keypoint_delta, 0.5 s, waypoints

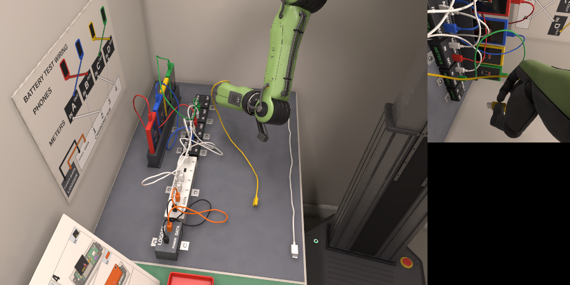R 46 663 825, 4 47 88, -98 -14 12, 0, tips 18 36 107, 19 55 108, 7 45 64, -10 42 56. Base. Camera 824, 0 73 69, 100 0 0

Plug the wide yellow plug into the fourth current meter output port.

R473504612491508496491508496t501508495i502491495m500500500 B500500500
